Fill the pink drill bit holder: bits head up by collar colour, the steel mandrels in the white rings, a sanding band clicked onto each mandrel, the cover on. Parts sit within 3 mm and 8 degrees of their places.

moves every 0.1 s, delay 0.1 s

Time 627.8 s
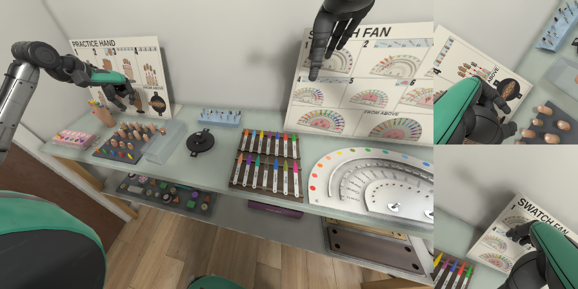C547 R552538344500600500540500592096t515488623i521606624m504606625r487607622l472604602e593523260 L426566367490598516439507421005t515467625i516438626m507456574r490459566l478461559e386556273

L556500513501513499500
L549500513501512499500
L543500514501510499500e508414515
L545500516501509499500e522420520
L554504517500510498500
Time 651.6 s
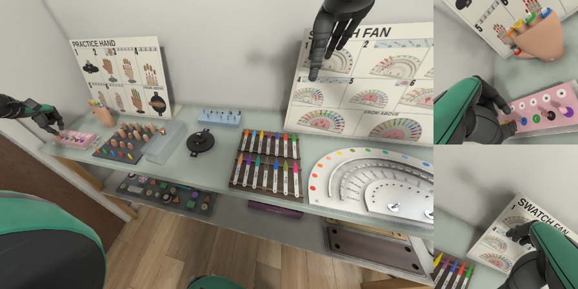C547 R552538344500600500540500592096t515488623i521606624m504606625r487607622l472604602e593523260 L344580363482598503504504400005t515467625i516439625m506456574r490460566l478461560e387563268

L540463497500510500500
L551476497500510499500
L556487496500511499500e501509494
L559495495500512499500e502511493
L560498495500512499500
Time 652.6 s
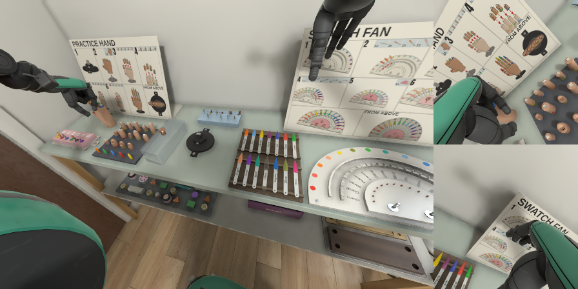C547 R552538344500600500540500592096t515488623i521606624m504606625r487607622l472604602e593523260 L396566361484598511465505406005t515467625i516439625m506456574r490460566l478461560e389568267

L560499505501513499500
L560500507501514499500e498485511
L560501509500514499500
L559500512500514498500
L557500514501513498500
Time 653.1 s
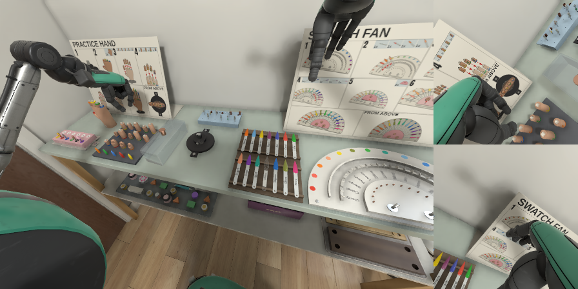C547 R552538344500600500540500592096t515488623i521606624m504606625r487607622l472604602e593523260 L426566365488598514444505417005t515467625i516439625m506456574r490460566l478461560e388560274

L545500513501510499500
L533500510501508499500
L526500508501506498500
L521500508501505498500e495448504
L524499511501506499500e501419504
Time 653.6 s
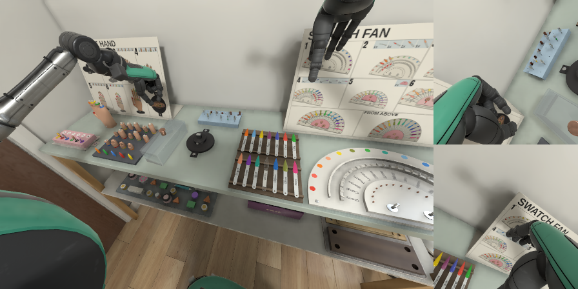C547 R552538344500600500540500592096t515488623i521606624m504606625r487607622l472604602e593523260 L445567370491598516432506427005t515467625i516439625m506456574r490460566l478461560e386540279

L535499515501508499500e517412513
L549500519501510499500e532432525
L554502522501511498500e539456531
L555504523501511498500e542473534
L553511523502511498500
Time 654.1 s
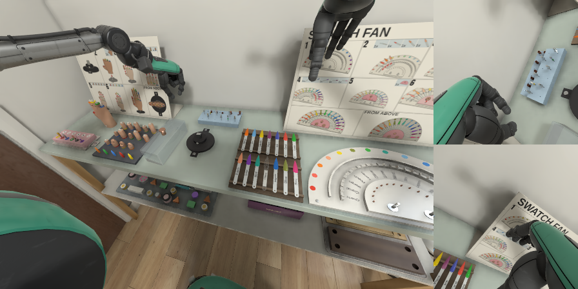C547 R552538344500600500540500592096t515488623i521606624m504606625r487607622l472604602e593523260 L465567378494598517422506438005t515467625i516439625m506456574r490460566l478461560e401508291

L550519521502510499500
L539532516501509499500
L526540511501507499500
L512538506501505499500
L503528503
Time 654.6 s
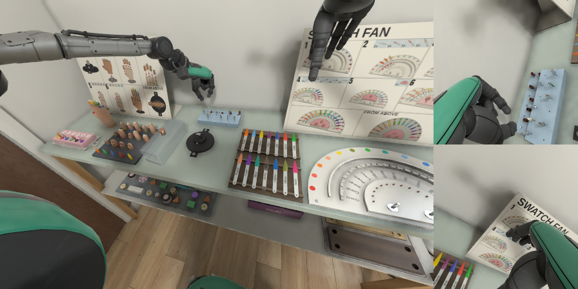C547 R552538344500600500540500592096t515488623i521606624m504606625r487607622l472604602e593523260 L484580386497598518413506450005t515467625i516439625m506456574r490460566l478461560e415512304

L499514501
L499505500501499499500
hold
hold
hold
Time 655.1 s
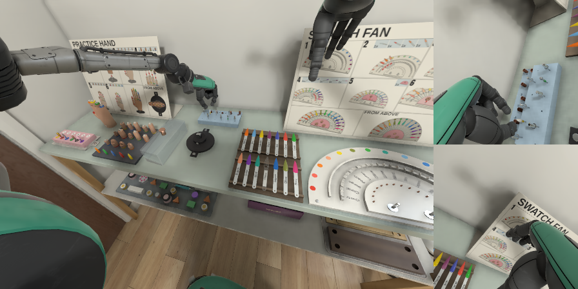C547 R552538344500600500540500592096t515488623i521606624m504606625r487607622l472604602e593523260 L485586387498598519413508451005t515467625i516439625m506456574r490460566l478461560e415514305

L500504500
L500509499
L500512499
L500511499
L500509500
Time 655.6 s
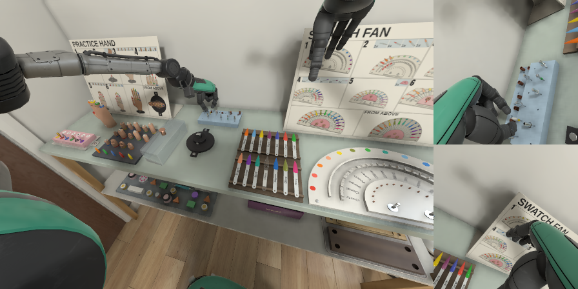C547 R552538344500600500540500592096t515488623i521606624m504606625r487607622l472604602e593523260 L485590387498598519413508451005t515467625i516439625m506456574r490460566l478461560e415515305

L500506500
hold
hold
L500500499t500497500i500502500
Lt500494500i500504500
hold
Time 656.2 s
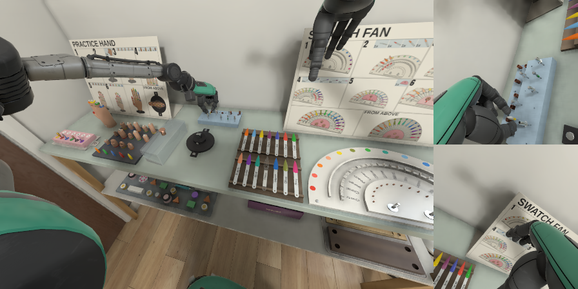C547 R552538344500600500540500592096t515488623i521606624m504606625r487607622l472604602e593523260 L485592386498598519413508451002t515465625i516440625m506456574r490460566l478461560e415516306

Lt500495500i500504500
Lt500495500i500504501
Lt500495500i501504500
Lt501497498i501503498
Lt501497498i501504497m500500498r500500498l501500498
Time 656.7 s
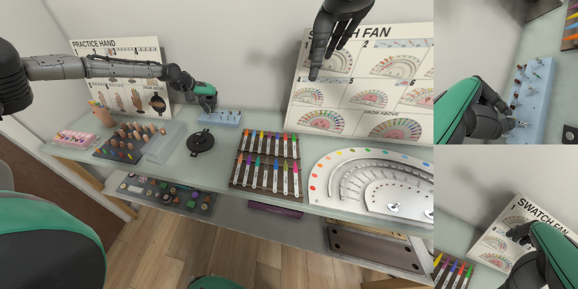C547 R552538344500600500540500592096t515488623i521606624m504606625r487607622l472604602e593523260 L485592387498598519413508451000t515461625i516444626m506456574r490460566l478461560e415516306

Li500503498m500500497r500500497
L500498500t500497499m500500497l501500497
L500495500m500500497r500499498
L500493500
L500492500
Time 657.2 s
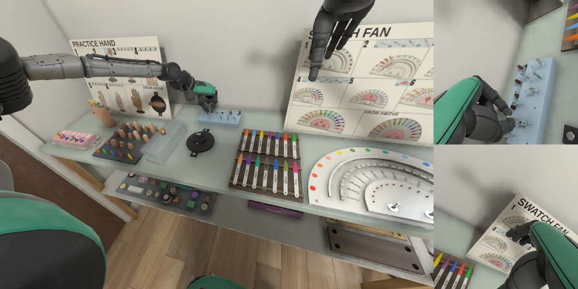C547 R552538344500600500540500592096t515488623i521606624m504606625r487607622l472604602e593523260 L485591387498598519413508451000t515461624i516444625m506456570r490459563l479461557e415515305

hold
hold
L500500499
hold
hold
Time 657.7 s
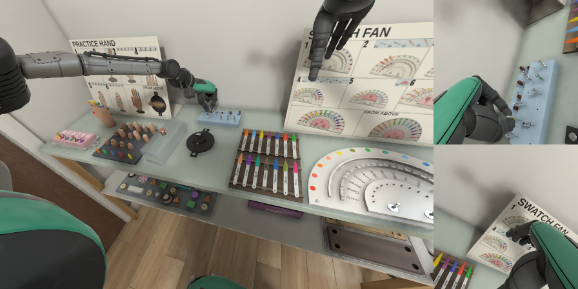C547 R552538344500600500540500592096t515488623i521606624m504606625r487607622l472604602e593523260 L485589386498598519413508451000t515461624i516444625m506456570r490459562l479461556e415515305

L500490500
L499479499
L497463498500498500500
L491455495500496500500
L477456490500494500500
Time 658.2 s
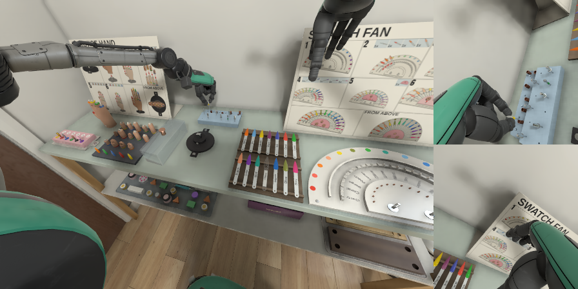C547 R552538344500600500540500592096t515488623i521606624m504606625r487607622l472604602e593523260 L483577386498598519414508449000t515461624i516444625m506456570r490459562l479461556e412510302

L461466485500492500500e469489472
L450478481500490500500
L446488478499489500500
L447496478499489501500
L449499479499490501500
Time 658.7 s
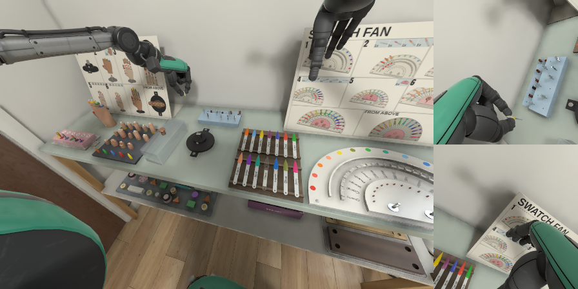C547 R552538344500600500540500592096t515488623i521606624m504606625r487607622l472604602e593523260 L460566376495598519424509436000t515461624i516444625m506456570r490459562l479461556e394513286

L455500482499491501500e467568476
L463501485499492500500
L467501487499493501500
L464502487499492501500
L453501485499490502500
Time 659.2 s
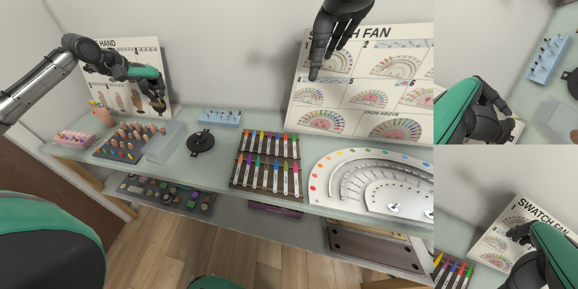C547 R552538344500600500540500592096t515488623i521606624m504606625r487607622l472604602e593523260 L442566369493598518433509426000t515461624i516444625m506456570r490459562l479461556e387551277

L443501485499487501500
L439500486498487501500
L438501489498487501500
L439501492499487501500t502497499r500500499l500499499
L439501494499486501500e499508487
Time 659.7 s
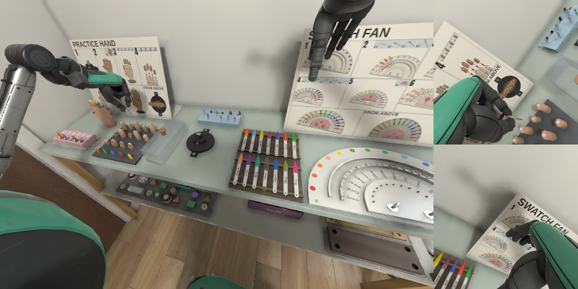C547 R552538344500600500540500592096t515488623i521606624m504606625r487607622l472604602e593523260 L413566363490598516451509413000t515461624i516444625m506456570r490459562l479461556e389567268

L439501497499486501500
L438501499499487502500
L439501501499487501500
L439501503500487501500
L439501505500487501500
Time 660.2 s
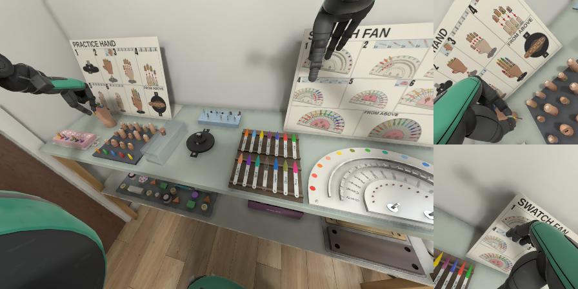C547 R552538344500600500540500592096t515488623i521606624m504606625r487607622l472604602e593523260 L383567362487598512472508404000t516461624i516444625m506456570r490459562l479460556e388568265

L439501506500488501500
L439500506500488501500
L439501506500488501500
L439501506500488502500
L440504506500489502500
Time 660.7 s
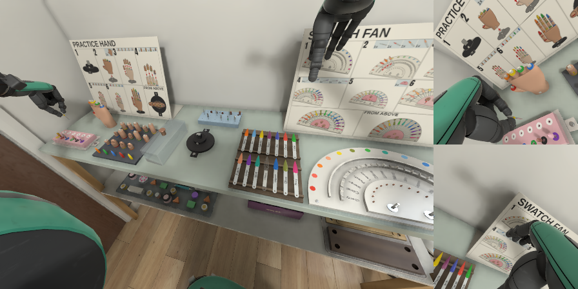C547 R552538344500600500540500592096t515488623i521606624m504606625r487607622l472604602e593523260 L353567365485598509492508401000t516461624i516444625m506456570r490459562l479460556e386560269

L442510506500490501500
L447519505500491501500t499497499
L459530503501492502500
L474536502501494502500e500500500
L488534501500496501500
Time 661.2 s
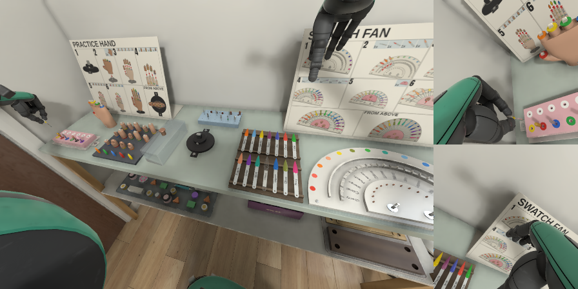C547 R552538344500600500540500592096t515488623i521606624m504606625r487607622l472604602e593523260 L331578367483598507506508400000t515461624i516444625m506456570r490459562l479460556e385552274

L495523500
L499512500
hold
hold
hold
L500500499499500501500
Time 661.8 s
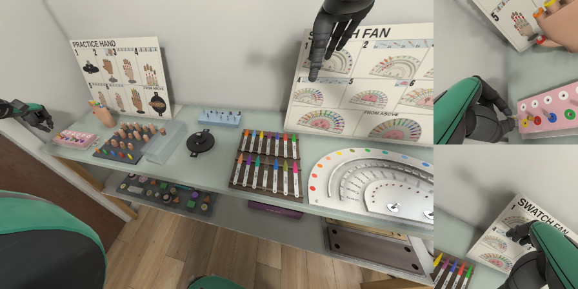C547 R552538344500600500540500592096t515488623i521606624m504606625r487607622l472604602e593523260 L330585367482598506507508401000t515461624i516444625m506456570r490459562l479460556e386554273

L500502499497500501500
L500503498495500500500
L500502499
L500502499
L500502500
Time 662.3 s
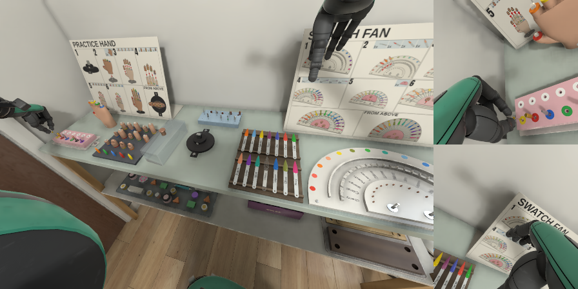C547 R552538344500600500540500592096t515488623i521606624m504606625r487607622l472604602e593523260 L330586366482598501507503400000t515461624i516444625m506456570r490459562l479460556e386552274

L500503499
L500504500
L500505500
L500506500
L500506499t501497499
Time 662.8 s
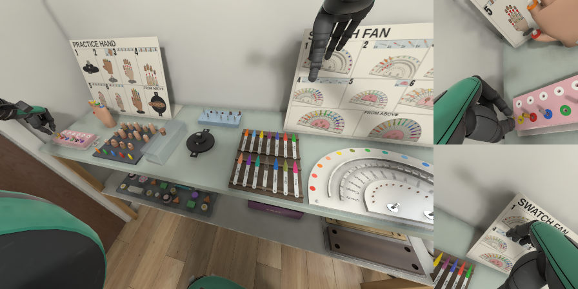C547 R552538344500600500540500592096t515488623i521606624m504606625r487607622l472604602e593523260 L330588366482598501507503400000t515461624i516444625m506456570r490459562l479460556e386553274

L500505499
L500504500
hold
hold
hold
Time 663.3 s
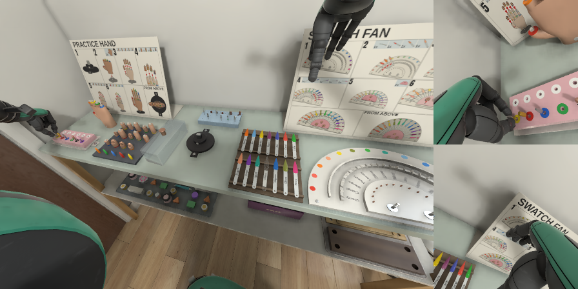C547 R552538344500600500540500592096t515488623i521606624m504606625r487607622l472604602e593523260 L330590366482598501507503400000t515461624i516444625m506456570r490459562l479460556e386554274

Lt500498500i500502500
Lt500499500i500501500
Lt500501500i500499500
Lt500502500i500498500
Lt500502500i500497500
Lt500502500
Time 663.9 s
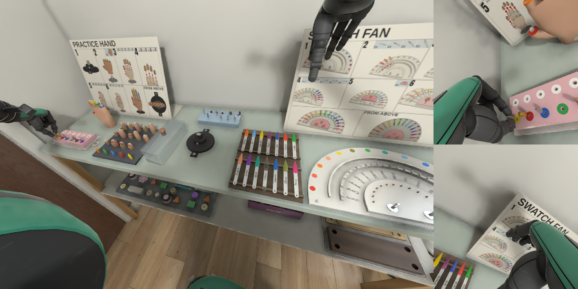C547 R552538344500600500540500592096t515488623i521606624m504606625r487607622l472604602e593523260 L330590366482598501507503400000t515463624i516442625m506456570r490459562l479460556e386554274

Lt500503500m500500502r500500502l500500501
Lt500503500l500501502
Lm500500502r500501503l500501503
Lm500500502r500500502
L500496500t500502500i499498500m500500502r500500502l500500502
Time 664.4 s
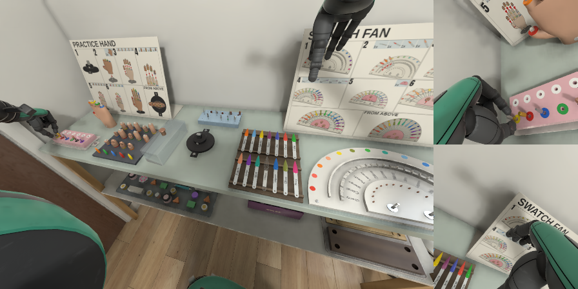C547 R552538344500600500540500592096t515488623i521606624m504606625r487607622l472604602e593523260 L330590366482598501507503400003t515466624i516440625m506456572r490460564l479461558e386554274

L500487500
L502474499500501500500m500500501
L508461499500504500500
L518455498500507500500
L533457498500508500500
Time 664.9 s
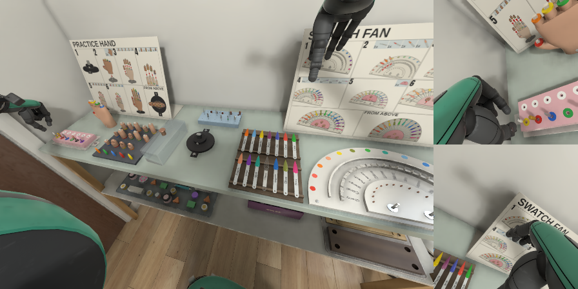C547 R552538344500600500540500592096t515488623i521606624m504606625r487607622l472604602e593523260 L333576366482598503503503400006t514468624i515439626m506456574r490460566l478461559e385550274

L546468496500508500500
L555481495500509499500
L559491495500510499500
L560497495500510499500e502520489
L561499496500510499500
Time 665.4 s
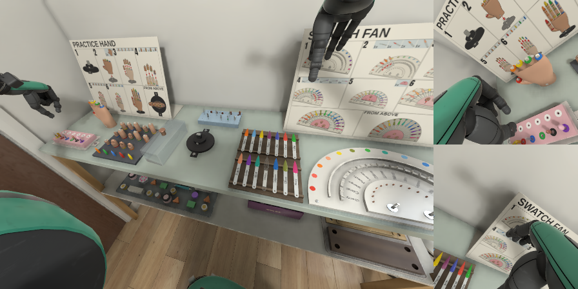C547 R552538344500600500540500592096t515488623i521606624m504606625r487607622l472604602e593523260 L359567365482598506487504401006t514468624i515438626m506456574r490460566l478461559e386560269

L561500495500511498500
L562500496500511498500
L561500496500512498500
L562500496500512499500
L562499495500512499500
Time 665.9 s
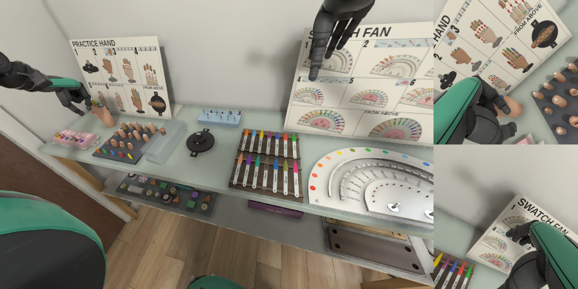C547 R552538344500600500540500592096t515488623i521606624m504606625r487607622l472604602e593523260 L389566363484598510468504405006t514468624i515438626m506456574r490460566l478461559e388566267

L562499495500512498500
L561499496500512498500e500497504
L561500497500512499500e499493506
L562500498500512499500e498489508
L562500500500512498500
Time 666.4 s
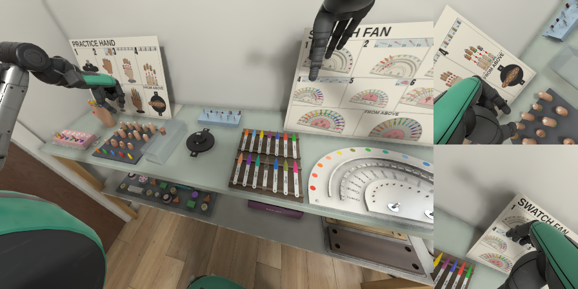C547 R552538344500600500540500592096t515488623i521606624m504606625r487607622l472604602e593523260 L420566361487598513450505413006t514468624i515438626m506456574r490460566l478461559e388564269

L562499501501512498500
L562499503501512499500
L563499504501512499500
L559500505501512499500
L549500505501510498500
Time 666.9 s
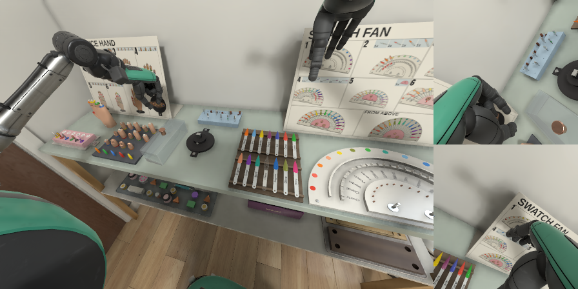C547 R552538344500600500540500592096t515488623i521606624m504606625r487607622l472604602e593523260 L450566363490598516434505425006t514468624i515438626m506456574r490460566l478461559e386546278

L538499505501507498500e504414507
L535499506501506498500e515425510
L545501508501508498500
L554500512501509498500
L560501513501510498500
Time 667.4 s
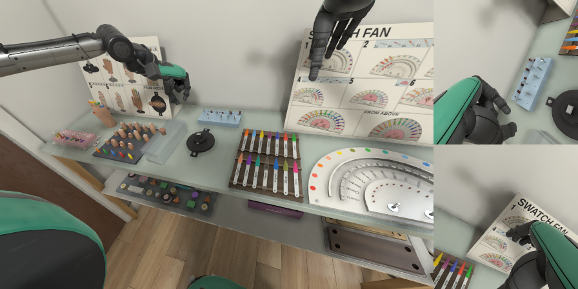C547 R552538344500600500540500592096t515488623i521606624m504606625r487607622l472604602e593523260 L471566367492598517424506435006t514468624i515438626m506456574r490460566l478461559e396509286

L561503513500510498500
L559510513501510498500
L555518513501509498500
L544531510501508498500
L530539507501507498500
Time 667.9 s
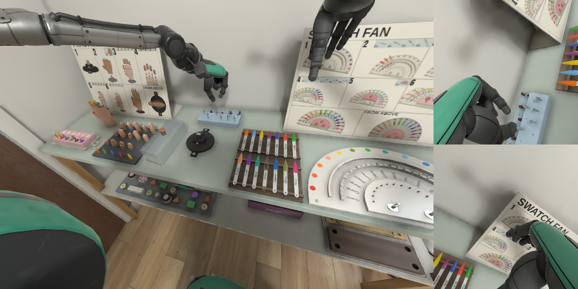C547 R552538344500600500540500592096t515488623i521606624m504606625r487607622l472604602e593523260 L498574373496598518415506448006t514468624i515438626m506456574r490460566l478461559e417503301

L515538504
L505529502501502499500
L500516501
hold
hold
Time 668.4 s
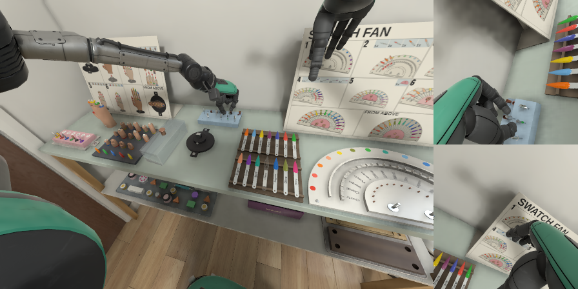C547 R552538344500600500540500592096t515488623i521606624m504606625r487607622l472604602e593523260 L502586374498598519413508452006t514468624i515438626m506456574r490460566l478461559e422507306

L500500500
hold
L500502500
L499507499
L498512499
L499515499
L500514500
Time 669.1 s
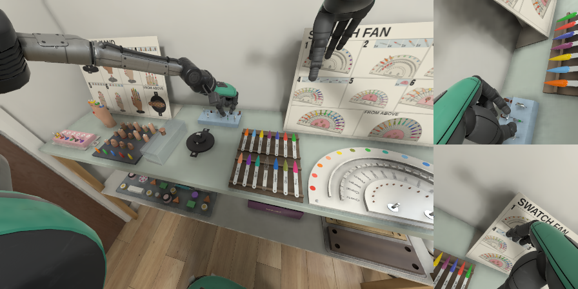C547 R552538344500600500540500592096t515488623i521606624m504606625r487607622l472604602e593523260 L502589374498598519413508451006t514468624i515438626m506456574r490460566l478461559e423508306

L500510500
L500506500
hold
hold
hold
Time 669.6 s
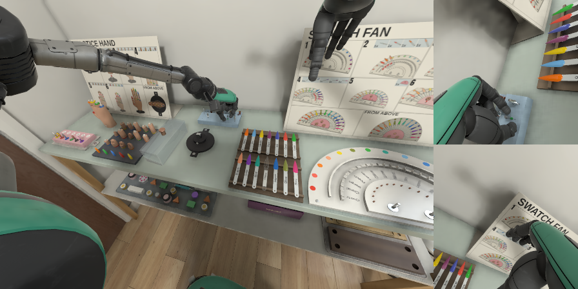C547 R552538344500600500540500592096t515488623i521606624m504606625r487607622l472604602e593523260 L502593374498598519413508451006t514468624i515438626m506456574r490460566l478461559e424509307

Lt501495500i501505500
L500500500
Lt501495500i501506500
Lt500495500i500505500
Lt500496500i501505500
Lt500496500i501505500
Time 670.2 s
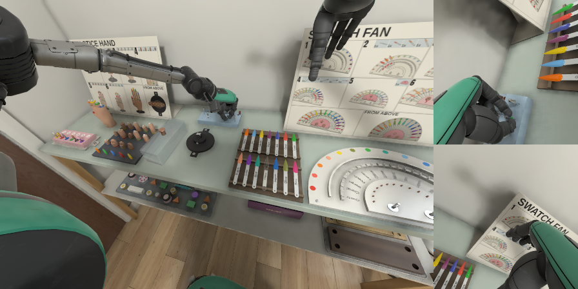C547 R552538344500600500540500592096t515488623i521606624m504606625r487607622l472604602e593523260 L502593374498598519413508451000t515462625i516445626m506456574r490460566l478461559e424509307

Lt500497499i501504499
Li500505498m500501498r500500498l501500498
L500499500i500503498m500500497r500500497
L499498500i500501499m500500497l500500497
L499496500t501495498m500500498r500500498
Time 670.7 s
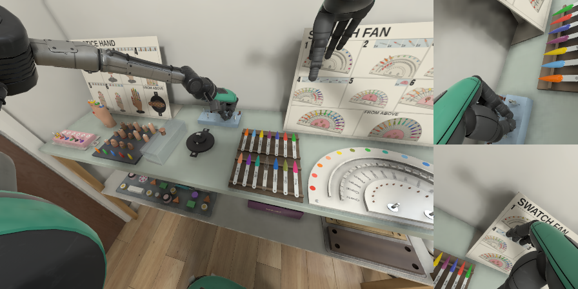C547 R552538344500600500540500592096t515488623i521606624m504606625r487607622l472604602e593523260 L502593374498598519413508451000t515463625i517448626m506456571r490460563l479461558e423509307

L499493500
L500492499
L500495499
hold
hold
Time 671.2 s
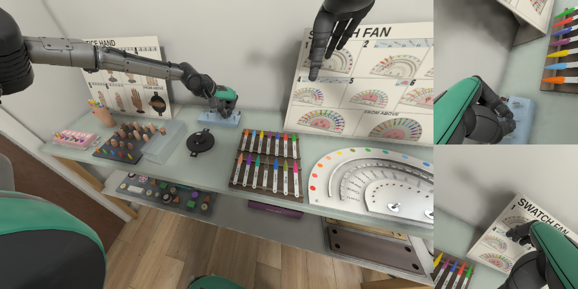C547 R552538344500600500540500592096t515488623i521606624m504606625r487607622l472604602e593523260 L502591374498598519413508452000t515463624i517449625m506456570r490460562l478461556e423508307

L500491500
L499480500500499500500
L497464499500498500500
L492455499500496500500
L479454498500493500500e480483481
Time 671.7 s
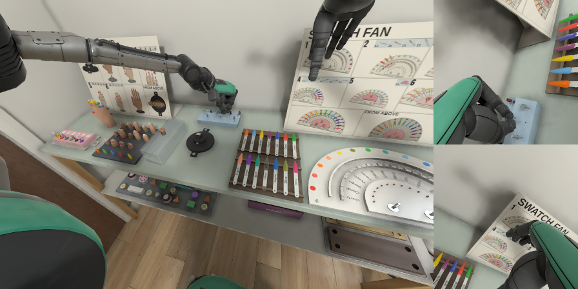C547 R552538344500600500540500592096t515488623i521606624m504606625r487607622l472604602e593523260 L501581374498598519414508450000t515463624i517449625m506456570r490460562l478461556e419505303

L464462497500491500500e472488477
L451474496500490500500e464497474
L444486496499490500500e460508474
L441494496499489500500e460515474
L440498496499489501500e461521473
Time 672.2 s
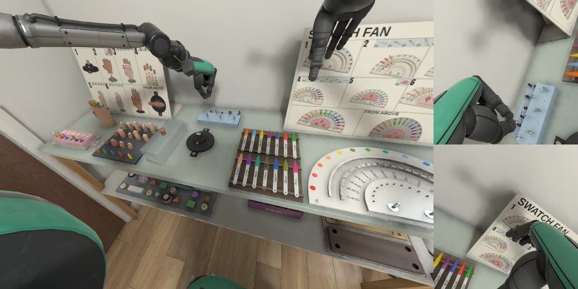C547 R552538344500600500540500592096t515488623i521606624m504606625r487607622l472604602e593523260 L481567373496598519423509437000t515463624i517449625m506456570r490460562l478461556e402505290

L440500496500488501500
L442501496500488501500
L452501496499490501500
L463502497499492501500e481560489
L470501497499494501500e492577497
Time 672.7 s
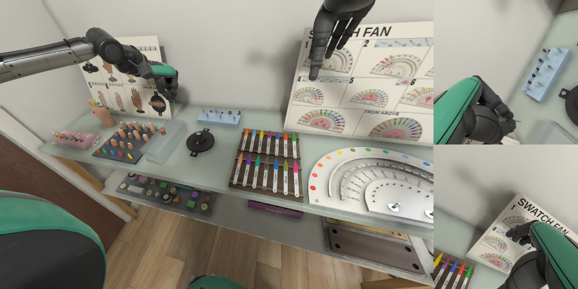C547 R552538344500600500540500592096t515488623i521606624m504606625r487607622l472604602e593523260 L454566370493598517436509424000t515463624i517449625m506456570r490460562l478461556e386526279

L468502497499493501500e500582496
L455503497499490501500
L445502496499487502500
L439502494499486502500
L439501495499486502500
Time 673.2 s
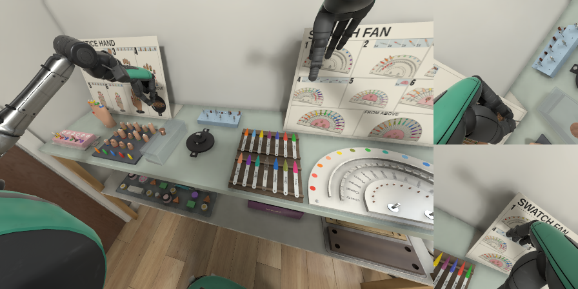C547 R552538344500600500540500592096t515488623i521606624m504606625r487607622l472604602e593523260 L434567369490598516448509415000t515463624i517449625m506456570r490460562l478461556e388559274

L440501495499487501500
L440501496500487501500
L440501495500487501500
L439501495499487501500
L440500496499487501500
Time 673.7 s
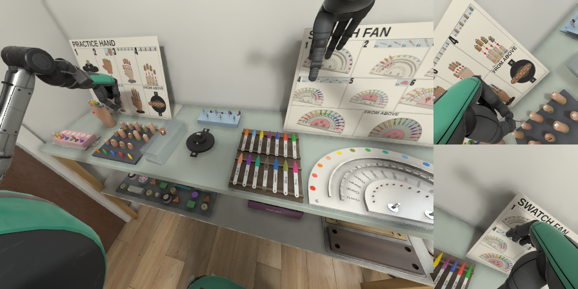C547 R552538344500600500540500592096t515488623i521606624m504606625r487607622l472604602e593523260 L404567366487598514468509406000t515463624i517449625m506456570r490460562l478461556e389567268

L440500496499487501500
L440500496500487502500
L439501495500488502500e496496495
L440502495500489501500
L441504495500489501500
